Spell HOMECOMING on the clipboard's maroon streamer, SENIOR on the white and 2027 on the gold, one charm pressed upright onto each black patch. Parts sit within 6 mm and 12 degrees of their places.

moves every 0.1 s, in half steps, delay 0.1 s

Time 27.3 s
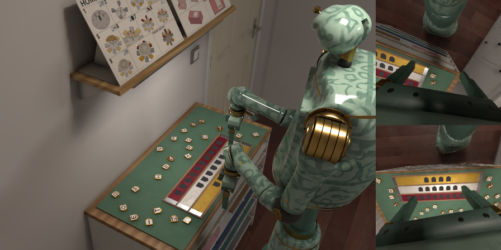C537 R557785602500600500465500406110e624742576 L547798524500600500467500406110e583742462

hold
L500498500
L492494503502504501500
L480488508503512504500e478498496
L470480512505522504500e461496494
L457470515505530507500e446492492
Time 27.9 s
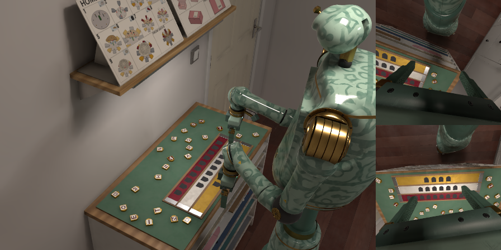C537 R557785602500600500465500406110e624742576 L544796525498600501461500408110e579741461

L447462517506536510500e434486490
L439454517506544510500e421480489
L432446516504550511500e409472485
L427438509503556512500e400462483
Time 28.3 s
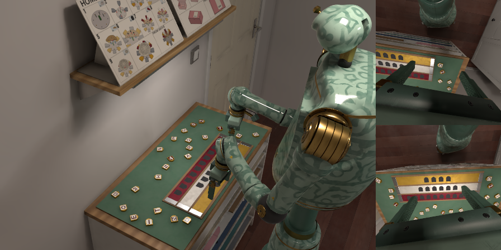C537 R557785602500600500465500406110e624742576 L533788529493600506437500423110e563737459

L424432501498560513500e395450478
L422428491496564513500e392436475
L422422482491566514500e391422472
L424416470488564512500e396410467
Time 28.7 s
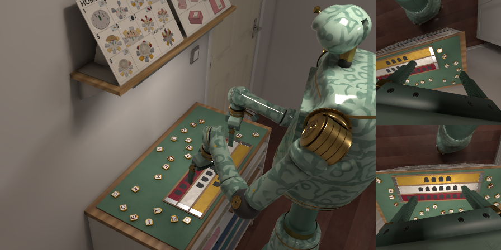C537 R557785602500600500465500406110e624741576 L517773528487599509410492458110e541724453

L425414457483562507500e405400463
L425408444481560507500e414388458
L430404433479556503500e425380453
L439402424479550501500e440378449
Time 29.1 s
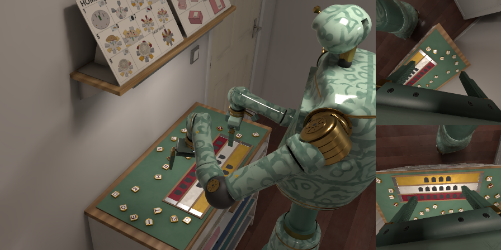C537 R557785602500600500465500406110e624741576 L501755519483599504401483503110e522702445

L448400419481544498500e456380448
L456400417483540494500e471380444
L469402416485536490500e485386444
L479404419489530490500e497396445
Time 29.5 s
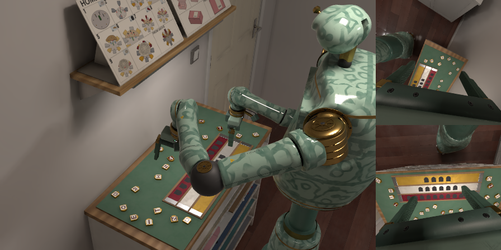C537 R557785602500600500465500406110e624742576 L490734502486599496408488536110e516677432

L487410425492526489500e507406444
L497418432496522489500e515416450
L505426440499520488500e521428452
L509432449503516488500e523440458
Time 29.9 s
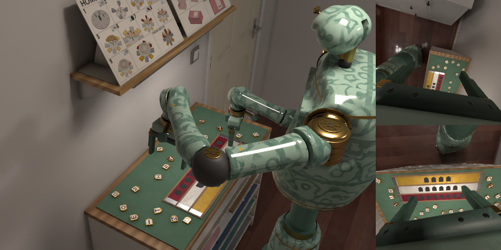C537 R557785602500600500466500406110e624742576 L488716487492600494415496553110e519659421

L511444459505514489500e523452462
L511456468504512491500e519466469
L509466476503508493500e516476477
L508476484503506495500e512484484
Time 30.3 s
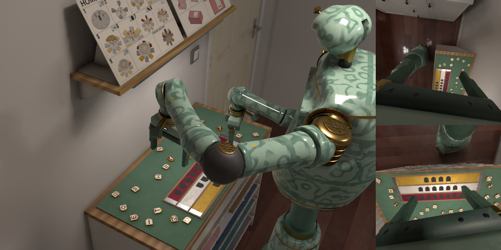C537 R557785602500600500465500406110e624741576 L491705478498600499421500562110e523651414

L505486489e507492490
Le504494495
hold
L501500503500500500500
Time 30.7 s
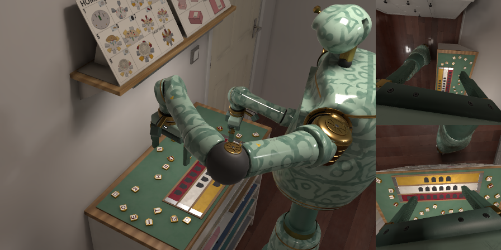C537 R557785602500600500465500406110e624742576 L491702477500600500422500563110e524650413

hold
hold
hold
R498498499
R490492497501496503500
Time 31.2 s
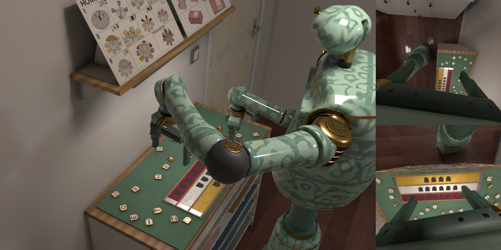C537 R557785602500600500465500406110e624742576 L491702477500600500422500563110e524650413

R471480495501486507500
R446466492500476513500e475490524
R426452487500466518500e466486534
R412436480501454521500e455482543
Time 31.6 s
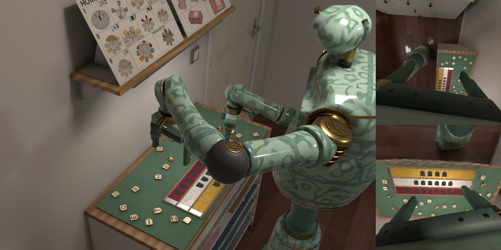C537 R547778600491600500481498402110e619740580 L491702477500600500422500563110e524650413

R400420472504444524500e445478549
R395406465508436526500e439468557 L501498498
R398396458512428526500e434458564
R407392453515422525500e432448567
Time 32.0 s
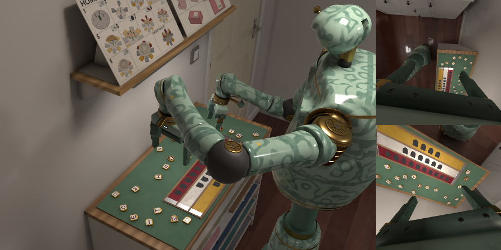C537 R526760593475597498526505404110e607734591 L491702477500600500422500563110e524650413

R421390451518418522500e432438572
R438392454523414518500e433424574
R457400459525414512500e439412575
R475408470528414507500e446402574
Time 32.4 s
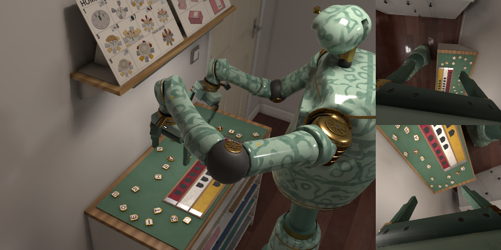C537 R512738583465594495575524438110e593718606 L491702477500600500422500563110e524650413

R491420482530418501500e457394570
R505430498531422495500e470388568
R519440516531428491500e480382564
R532448531529436485500e494382559
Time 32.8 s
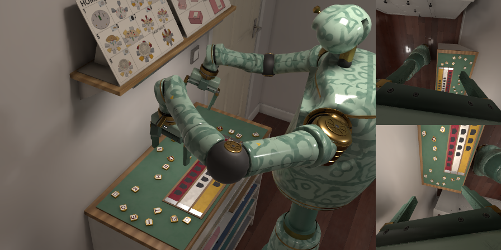C537 R512723582470595498595530494110e586696620 L491702477500600500422500563110e524650413

R539452543525444481500e507382554
R544456552519452478500e518390546
R548458557515460478500e529400541
R552460558510468480500e534412532
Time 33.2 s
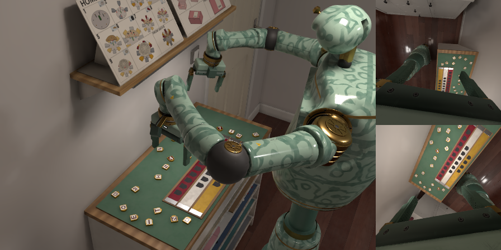C537 R521714592483598505593515532110e589673630 L491702477500600500422500563110e524650413

R554462555505474480500e540418528 Le500494500
R552466549502478483500e539428521
R548472543499482484500e540440517
R543470536495486487500e538452514
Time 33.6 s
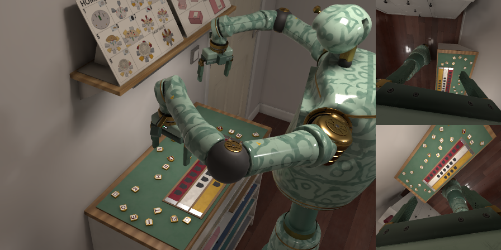C537 R531707603494600505588503548110e597658635 L492702477500600500422500563110e524650413

R537474529494490490500e535460510
R530482521495494493500e531468509
R523488516495496496500e520482505
R515490510497498496500e512490503
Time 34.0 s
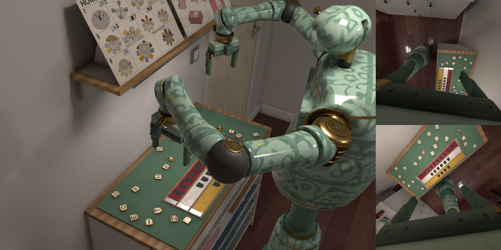C537 R538703608499600501585500553110e604651637 L491702477500600500422500563110e524649413

Re508492502
R502498501
hold
hold
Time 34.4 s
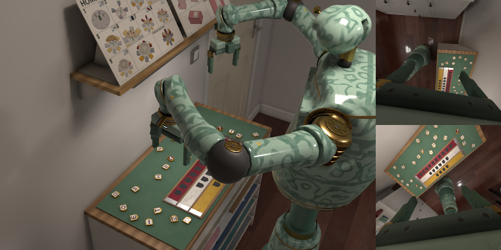C537 R538702609500600500585500553110e605650637 L491702477500600500422500563110e524649413

hold
B501497498
B505488489
B510475477
B514462465
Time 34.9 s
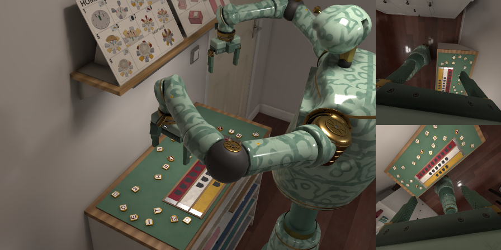C537 R541702612500600501586499551110e609650643 L491702481500600500424500565110e521650421

B518452456
B520445450
B521442448
B520444450
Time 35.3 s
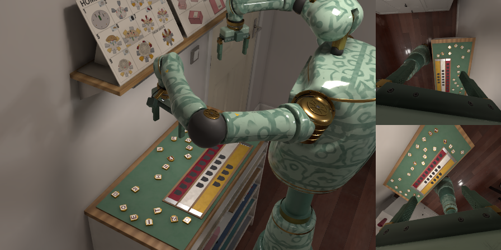C537 R555703645500600500592500540110e628650666 L489702522500600500433500574110e511650458

B518451455
B514461464
R500496491500498500500 B510474476
B505488489
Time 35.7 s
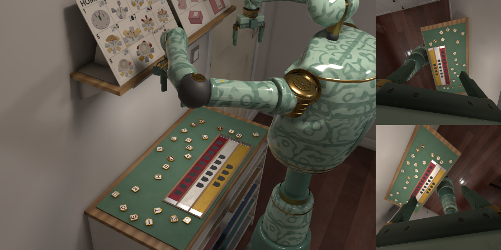C537 R573703672500600500596500529110e645650682 L492702558500600499442501582110e506649488

hold
L496502485503500499500
R498496490
hold
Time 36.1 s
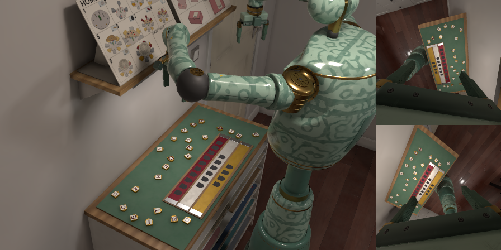C537 R574702672500600500596500528110e646650682 L492702559500600500443500582110e506650489

hold
hold
hold
hold
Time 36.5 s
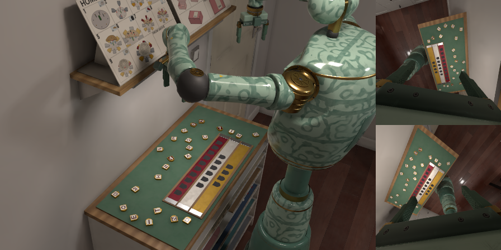C537 R575703674500600500596500528110e646650683 L493702561500600500443500582110e506650489

hold
R501502498 L500502500
R503508504e500512500 L503508504e500512500
R503516504e499524502 L503514504e500522500
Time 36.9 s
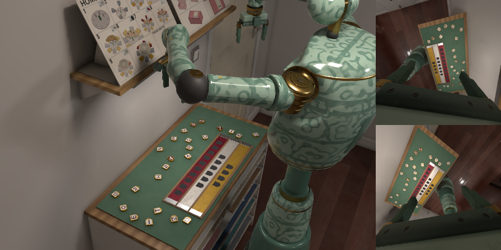C537 R574703673500600500596500528110e646651683 L492703560500600500443500582110e506650489

R500522500e499532502 L501522498e498530499
R499526497e499534502 L499526497e498532499
R501534498e499540502 L501534498e500538500
R503542499e500546500 L501542498e500544500
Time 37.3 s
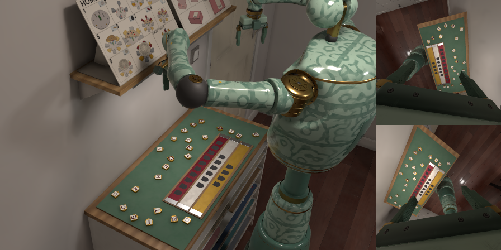C537 R574708673500600500596500528110e646659683 L492708560500600500443500582110e506658489

R502548501e499550502 L502546501e499552502
R500552500e499552502 L502550501e498554499
R500550500e499552502 L500550500e498550499
R501544498e499548502 L501546498e498546499
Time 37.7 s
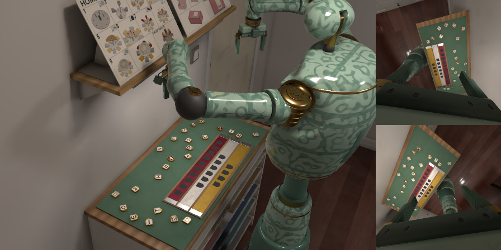C537 R574718673500600500596500528110e646670683 L493718560500600500443500582110e506668489

R501534498e500538500 L501536498e500538500
R500536500e500540500 L500536500e500540500
R502544501e499548502 L500544500e500548500
R502546501e499550502 L500546500e498550499
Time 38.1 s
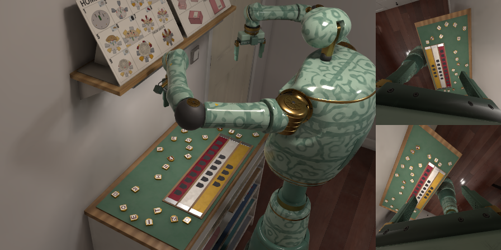C537 R574727673500600500596500528110e646679683 L492727560500600500443500582110e505678489

R500540500e499544502 L500540500e498542499
R501536498e499538502 L501534498e500536500
R501538498e499540502 L503538499e500540500
R501540498e499544502 L503540499e499544502
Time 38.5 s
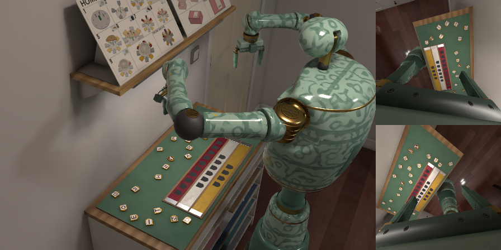C537 R574736673500600500596500528110e646688684 L492735560500600500443500582110e505686489

R500544500e499548502 L500544500e497548501
R500542500e499544502 L500542500e498544499
R500540500e499544502 L500542500e498544499
R503542499e499546502 L501542498e497546501
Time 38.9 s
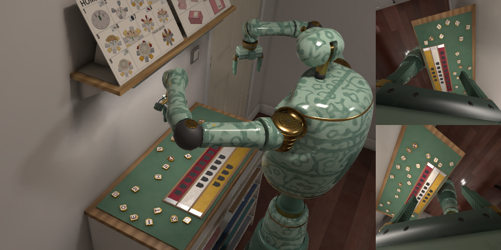C537 R574745673500600500596500528110e645697684 L492745560500600500443500582110e505696489

R503542499e499546502 L501542498e497546501
R500546500e498548504 L500546500e497548501
R500544500e496546503 L500544500e497546501
R500546500e498548504 L500544500e498546499
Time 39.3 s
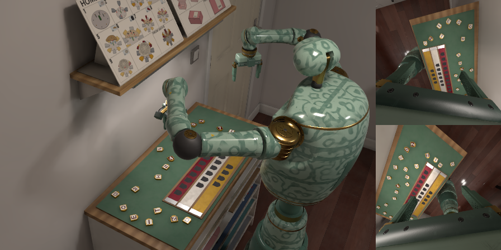C537 R574754673500600500596500528110e645707685 L492754560500600500443500582110e504706489

R501546498e498550504 L501546498e496550498
R501546498e498548504 L503546499e497548501
R500544500e498546504 L500544500e496548500
R500538500e498542504 L500538500e497542501
